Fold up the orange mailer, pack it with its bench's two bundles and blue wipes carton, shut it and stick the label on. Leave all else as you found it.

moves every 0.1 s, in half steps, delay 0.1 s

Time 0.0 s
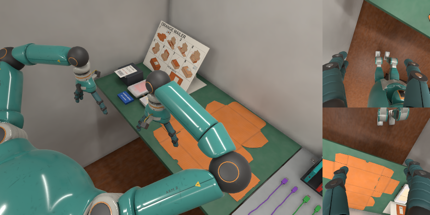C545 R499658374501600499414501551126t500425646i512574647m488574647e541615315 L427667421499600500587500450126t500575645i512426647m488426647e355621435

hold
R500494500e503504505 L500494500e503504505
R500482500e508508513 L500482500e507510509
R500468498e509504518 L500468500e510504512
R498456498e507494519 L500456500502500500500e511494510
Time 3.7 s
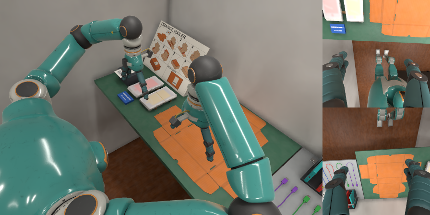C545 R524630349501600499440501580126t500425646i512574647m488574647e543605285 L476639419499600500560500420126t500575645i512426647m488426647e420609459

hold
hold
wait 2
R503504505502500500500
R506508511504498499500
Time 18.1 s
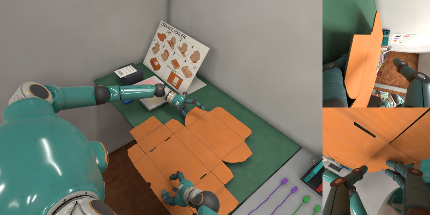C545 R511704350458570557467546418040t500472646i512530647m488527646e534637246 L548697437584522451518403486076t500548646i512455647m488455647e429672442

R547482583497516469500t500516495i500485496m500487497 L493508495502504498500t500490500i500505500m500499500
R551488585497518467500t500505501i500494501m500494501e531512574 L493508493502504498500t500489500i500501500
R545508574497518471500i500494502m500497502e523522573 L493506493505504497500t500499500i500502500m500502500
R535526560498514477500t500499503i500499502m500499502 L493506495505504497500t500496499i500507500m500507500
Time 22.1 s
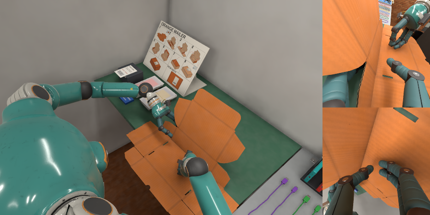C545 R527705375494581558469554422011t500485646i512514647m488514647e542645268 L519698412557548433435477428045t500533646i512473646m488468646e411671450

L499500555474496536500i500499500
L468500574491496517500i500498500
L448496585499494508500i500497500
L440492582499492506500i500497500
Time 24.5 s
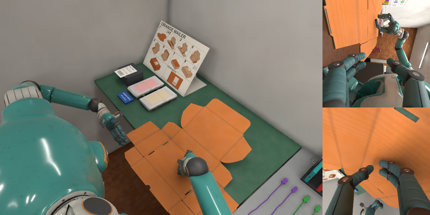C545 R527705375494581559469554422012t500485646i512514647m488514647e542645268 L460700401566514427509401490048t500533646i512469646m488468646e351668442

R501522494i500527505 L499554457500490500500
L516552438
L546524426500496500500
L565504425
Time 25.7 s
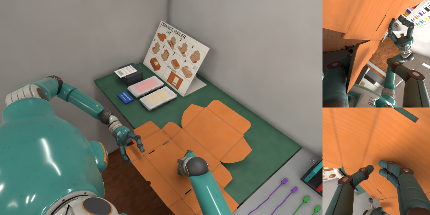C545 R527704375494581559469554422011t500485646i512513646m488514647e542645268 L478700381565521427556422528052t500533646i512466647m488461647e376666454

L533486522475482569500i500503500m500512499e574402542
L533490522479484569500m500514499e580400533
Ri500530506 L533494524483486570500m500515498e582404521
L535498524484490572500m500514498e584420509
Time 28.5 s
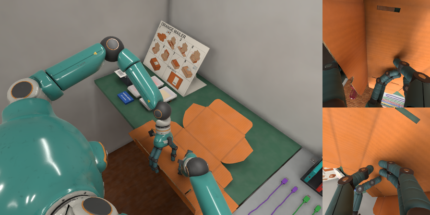C545 R527705376494581559470555422011t500485646i512513646m488514647e542645268 L507705375507591460574522563084t500548645i512448647m488447647e455608436

R497518491 L498514500487502518500i500502500
R502500486497500504500i500536505 L496516497487502516500t500500501i500501500m500502500
R507480479498498502500t500498500i500538504m500502500 L494518497t500502501i500499500m500501500
R521470469503488494500i500533502 Lm500499500
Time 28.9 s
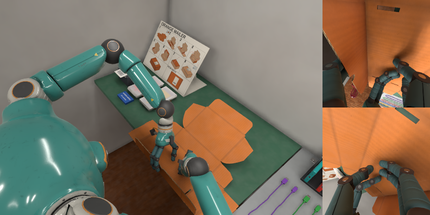C545 R527704375494581559470554422014t500485646i512518648m488514647e542644268 L507705375502590456573528563082t500547645i512449647m488448647e454612437

R535470461510476485500t500496500i500524499m500504500 Lt500503501i500498500
R545476459516464478500t500496500i500513498m500504500
R549482457518456475500t500495499i500511497m500506499 Lt500504500
R551486460519456473500t500500499i500512497m500502499
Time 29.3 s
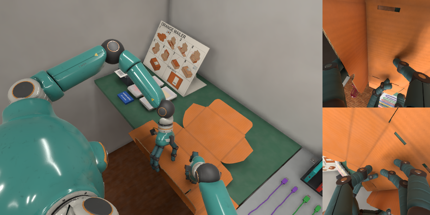C545 R534697367492578563489562422035t500482646i512550650m488517647e540636258 L507704375502590456573529562084t500548645i512447647m488446647e454612437

R549488461519456473500t500493500i500503497m500507500
R549490461519456473500i500493498e476518458 Lt500502501i500501500
R551490460521456471500t500491500i500490499m500508500e476532462 Lt500501501i500502500m500502500
R549492457521454471500t500495500i500488500
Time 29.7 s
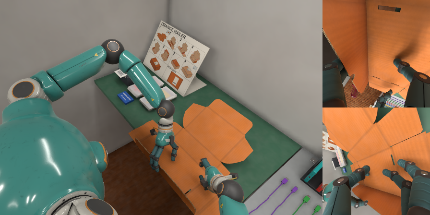C545 R545694359486571569528570434046t500476645i512554647m488523646e535634248 L507704375502590456573529562085t500549645i512446647m488446647e454612437

R551490460519454469500t500494500i500483500m500506500 Lt500500501
R560496465519454469500i500484500 Lt500501501
R570508471519454471500m500504500 Lt500502501m500501500
R575530490516466478500t500498500 Li500500501
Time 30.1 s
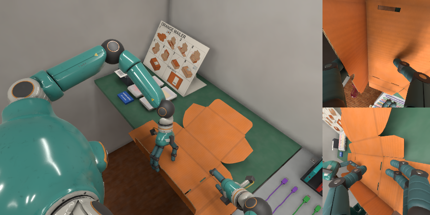C545 R556692350477564573562568460048t500469645i512537647m488530646e532640244 L507705375502590456573529562084t500548645i512447647m488447647e454612437

R572550516508482487500 Lt500503501
R550554539503492494500
R518540552 Lt500501501i500502500
R488514549 Lt500499501i500504500m500503501
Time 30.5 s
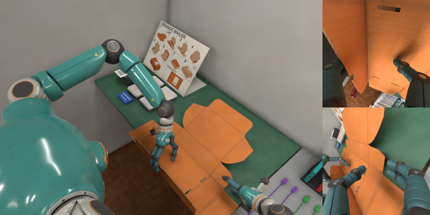C545 R570700352471561574575563478048t500467645i512532646m488532646e535652256 L507704375502590456573529562085t500548645i512446647m488446646e454612437

R467486539 Lt500498501m500504501
R456466521 Li500504500
R454452507 Lt500499501i500503500
R448452506 Lt500500501i500501500m500502500
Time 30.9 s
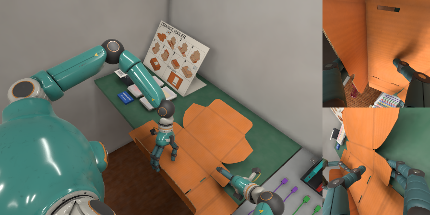C545 R564698360471561574575562477049t500467645i512533647m488532646e536652258 L507704375502590456573529562083t500547645i512448647m488447647e454612437

R441464515 Lt500501501m500501500
R439480527i500498500 Lt500502501i500499500
R441496539
R454508545 Lt500503500m500501500
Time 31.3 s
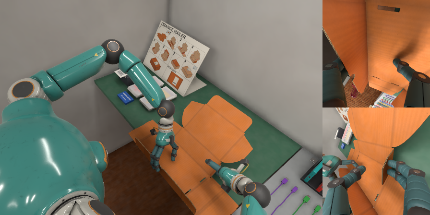C545 R552690363472561574575562477049t500467645i512533647m488533646e536647254 L507704375502590456573529562083t500548645i512449647m488448647e454612437

R472518546i500497500 Lm500500499
R483524544 Lm500500499
R490528539 Lm500500501
R496520524 Lm500500501
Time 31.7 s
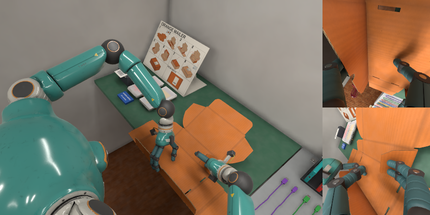C545 R544693373471561574575562477048t500467645i512532647m488533646e537650260 L507705375502590456573529562084t500548645i512447647m488447646e454612437

hold
Ri500501500 Lm500502500
Lt500501501
Rm500500501
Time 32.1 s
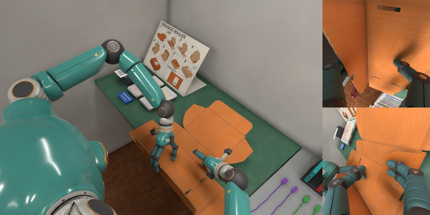C545 R543695376471561574575562478048t500467645i512531647m488532646e538652262 L507705375502590456573529562085t500548644i512447647m488446647e454612437

Lt500502501
R502504500m500500501
R504504501
hold
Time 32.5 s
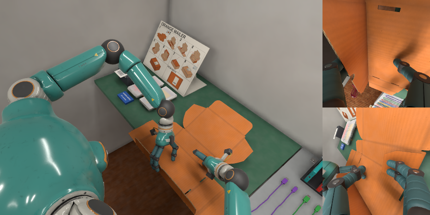C545 R543695376471561574575562477048t500467645i512532647m488532647e538652262 L507705375502590456573529562085t500548644i512447647m488446647e454612437

Rm500501500 Lm500501500
hold
Lt500503501
R506496491m500502500
R517476460
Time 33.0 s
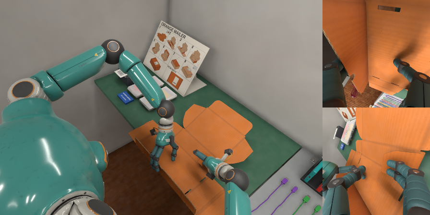C545 R544695376471561574575562478048t500467645i512532647m488531647e538652262 L507705375502590456573529562085t500548645i512447647m488446646e454612437

R531462432498500502500e492458448
R549472425495502505500e491460454
R556490432490508513500
R541500448478518525500m500499500
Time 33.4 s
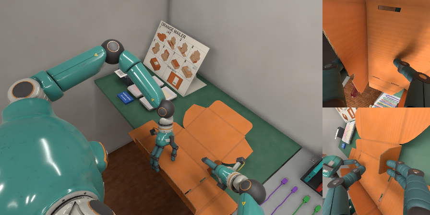C545 R552689362471563572573564474048t500467645i512532647m488532647e536645253 L507704375502590456573529562085t500549645i512447647m488446646e454612437

R520508463468526535500 Lt500502501
R511510471465530539500
R506508475463530541500
R506508475463530541500
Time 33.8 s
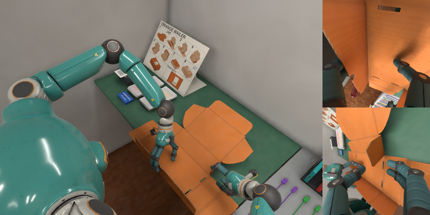C545 R556690353467570563546571446048t500467645i512532647m488532647e536640252 L507704375502590456573529562085t500548645i512447647m488446646e454612437

R504510474463530541500
R504512474463530541500
R506512477465528539500
R506510475465528539500
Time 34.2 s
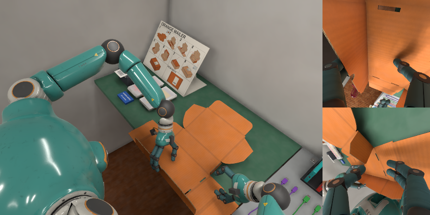C545 R556692347459574553514563423048t500467645i512532647m488532647e538638256 L507704375502590456573529562085t500548645i512447647m488446646e454612437

R504510474463530541500
R504512474463530541500
R506512475463528539500
R504512474465528539500
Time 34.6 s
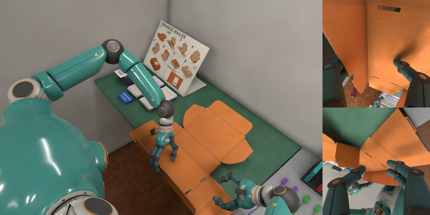C545 R557695340445572543474535410048t500467645i512532647m488532647e540639260 L507704375502590456573529562085t500548645i512447647m488446646e454612437

R501512472465530541500
R494516465463530541500
R478518460466526537500
R449522451478518525500e487488455
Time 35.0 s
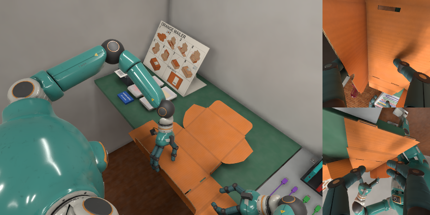C545 R555697333433564538449498414048t500467645i512532647m488532647e541640263 L507704375502590456573529562085t500548645i512447647m488446646e454612437

R429524452488512514500
R425520476
R436512508498500502500
R463504541
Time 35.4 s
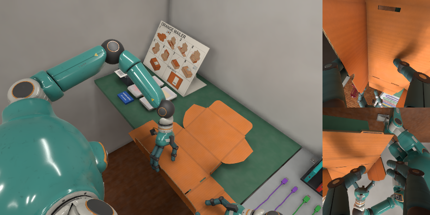C545 R540701326430560538443486419048t500467645i512532647m488532647e537637252 L507704375502590456573529562085t500548645i512447647m488446646e454612437

R490500561
R517496570
R531496572
R518496576
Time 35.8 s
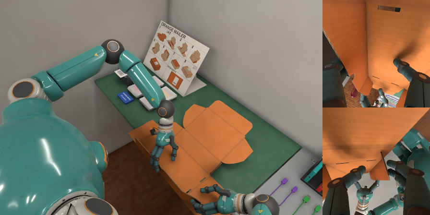C545 R538701337430561537444485419049t500467645i512532647m488533647e539641258 L507704375502590456573529562085t500548645i512447647m488446646e454612437

R498498575
R479498568m500497499
R463500555m500497499
R453502537m500497499
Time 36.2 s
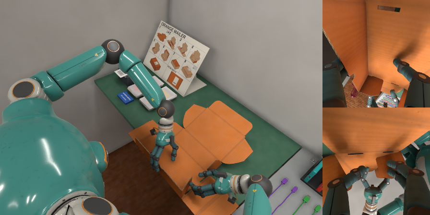C545 R537700354430561537444485419048t500467645i512532647m488533647e542645270 L507704375502590456573529562084t500548645i512447647m488446646e454612437

R452504523
R455504513
R463504506
R480504501m500501501
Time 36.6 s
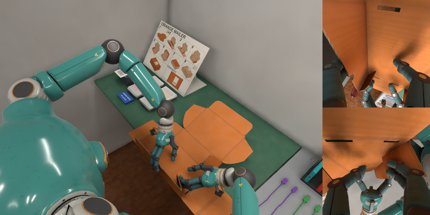C545 R527701359430561537444485419047t500467645i512532647m488530646e542646270 L507704375502590456573529562085t500548645i512447647m488446646e454612437

R505502497
R538500490m500502501
R561498484
R567498474m500502500
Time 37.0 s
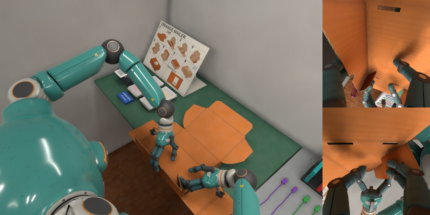C545 R531701358430561538444485419047t500467645i512532647m488531647e542646270 L507704375502590456573529562085t500548645i512447647m488446646e454612437

R563498464e502490498
R555500448m500501500e500486486
R541502446
R521502469
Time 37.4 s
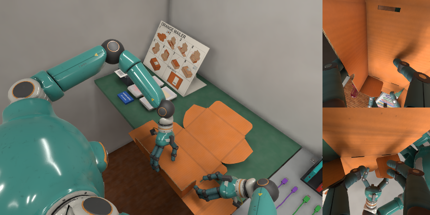C545 R542700350430561538444485419048t500467645i512532647m488532647e542644269 L507704375502590456573529562085t500548645i512447647m488446646e454612437

hold
hold
hold
R500502500
Rt500501500i500499500m500498500
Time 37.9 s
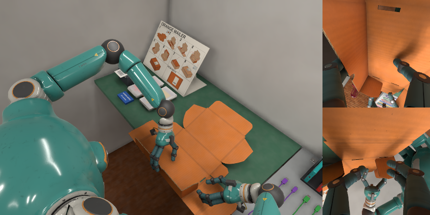C545 R545700346430561538444485419048t500467645i512532647m488532647e542643267 L507704375502590456573529562085t500548645i512447647m488446646e454612437

R505500481516492486500t500503500i500498500 L494520497494502509500
R509498455538480468500t500504499i500497499m500497499 L496518497492502513500
R512494439547472457500t500504499i500496499m500497499 L494518497490502513500
R512494437550470453500t500500501i500499500m500499500 L494518497
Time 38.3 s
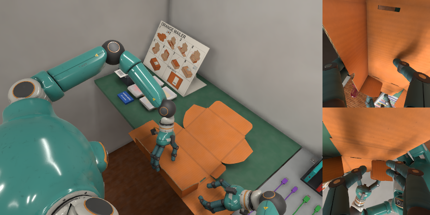C545 R546700341435564541449503414044t500469645i512530646m488530646e540641260 L507704375500589455572531562084t500548645i512447647m488446646e454613437

R514496435552470452500t500501500m500499500
R512498437552470454500t500499501m500500501
R512498437552470454500t500501500i500499500
R512498437550470453500t500504500i500497500m500498500
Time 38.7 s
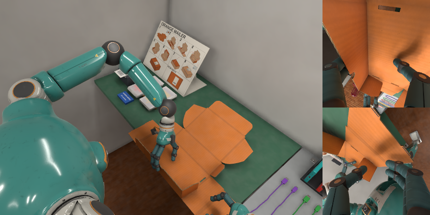C545 R548699325450566555484556419042t500470645i512529646m488529647e532634243 L507704375499589454572533562085t500548645i512447647m488446646e454614438

R512498437550470453500i500496500m500495500
R514498437552468454500t500501500i500499500m500498500e473470467
R514510441548470455500t500504499i500497499m500496499e478490474
R510528449543474460500t500502500i500497500m500497500e481518479
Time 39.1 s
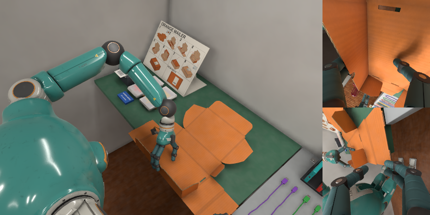C545 R551698313457560568520579442036t500473645i512526646m488526647e524627233 L507704375499589454572533562085t500548645i512447647m488446646e454614438

R505550468530482475500t500503500i500498500m500498500
R499566494512492490500t500500501i500501501m500500501
R485554516t500501500i500499500m500499500
R474524536500500500500t500500501i500499500
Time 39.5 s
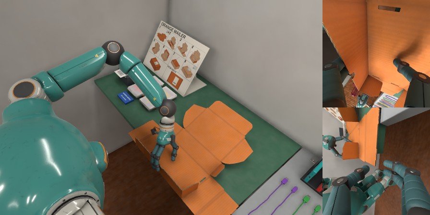C545 R551709307460553575543583464032t500476645i512525646m488524647e522636231 L508704375499589454572533562084t500548645i512447647m488446646e454614438

R469498544t500501500
R471484540t500499500
R485466530t500500499
R499448520
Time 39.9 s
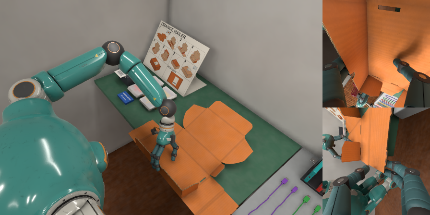C545 R545708315460553575543583464031t500476646i512524646m488523647e522636231 L507704375499589454572533562084t500548645i512447647m488446646e454614438

R514436525497498504500
R526432541494498509500
R542444555486506524500i500498500
R555462564477520543500t500499500i500498500
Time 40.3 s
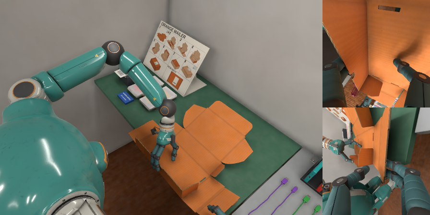C545 R549694322457554573538584461031t500476645i512525647m488523646e524630233 L507704375499589454572533562084t500548645i512447647m488446646e454614438

R561476563469530554500t500499501
R559484560467536555500i500499500m500501500
R557486560467538555500m500499500
R557488558464538557500t500498500i500502500m500500499e536514577
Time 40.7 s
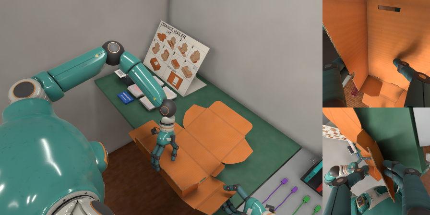C545 R560689334452552571500581441032t500475646i512523647m488525647e533639246 L508704375499589454572533562084t500548645i512447647m488446646e454614438

R545494546464538557500i500503500e528504565
R527500531465538555500i500502500
R515506519465538555500t500497500i500504500m500501500
R510506514465536555500t500498500i500502500
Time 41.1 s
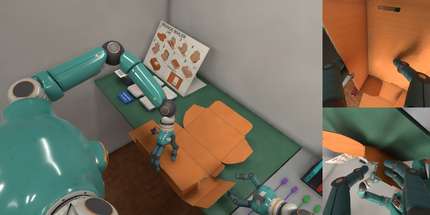C545 R570687345451549572446547430036t500473646i512526647m488527646e540641260 L508704375499589454572533562084t500548645i512447647m488446646e454613437

R508506511465536555500t500496500i500505500m500504500
R506508513465538555500t500498500i500502500m500502500
R500512514471536556500t500491500i500509500m500510500
R492518515479534553500t500497500i500502500m500504500
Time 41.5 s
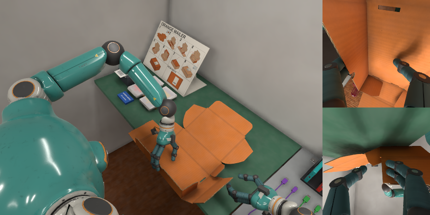C545 R571688347450548572420506441043t500470646i512529647m488531647e541641264 L508704375499589454572533562084t500548645i512447647m488446646e454613437

R485524518486530550500t500491500i500509500m500511500
R480526521490526551500t500496500i500503500m500507500
R481530531491518557500t500491500i500510500m500514499
R483536544491508565500t500496500i500502500m500508500
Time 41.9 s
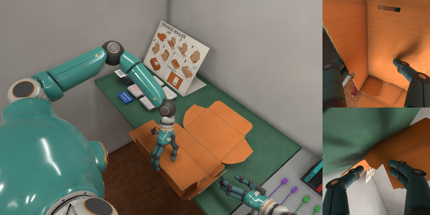C545 R567693351450534579416460464060t500462646i512537647m488540646e540645264 L507704375499589454572533562084t500548645i512447647m488446646e454614437

R484530550491492555500t500491500i500509500m500514499
R482520548492480535500t500485500i500515500m500519499
R481510542495476519500t500486500i500516500m500519498
R481504531496476510500m500515498e487516630
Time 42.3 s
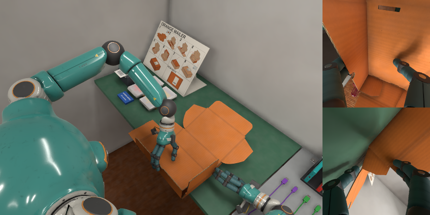C545 R563698361434519573438431462089t500448646i512549647m488559646e541657284 L508704375499589454572533562084t500548645i512447647m488446646e454613437

R485500520497480504500e481508615
R492498511m500501500e487504569
Rm500491502
Rm500489502
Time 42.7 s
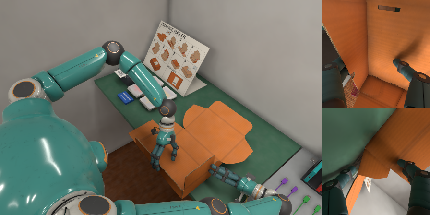C545 R560698365426517565445429457102t500443646i512556647m488568644e538659307 L508704375499589454572533562084t500548645i512447647m488446646e454614438

Rm500490502
Rm500492502
Rm500493502
Rm500493501
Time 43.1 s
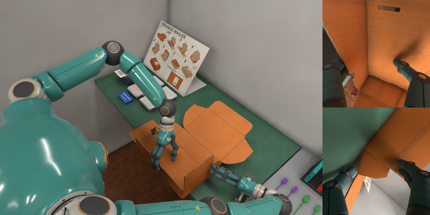C545 R560698365426517565445429456098t500443646i512556647m488560646e538659307 L508704375499589454572533562084t500548645i512447647m488446646e454614438

Rm500493501
R502502502
R492500511499502506500
R483496519498502510500
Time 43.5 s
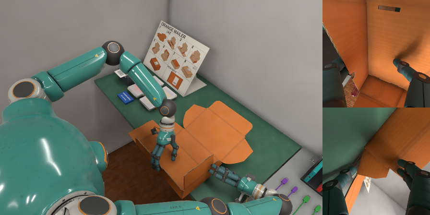C545 R560698365426517565445429456097t500443646i512556647m488556647e538659307 L508704375499589454572533562084t500548645i512447647m488446646e454614438

R476488510509498493500
R472482499523490471500
R465480488524488461500i500498500m500499500 L493520495495504507500
R462480484519490458500t500501500m500501500 Lt500502501
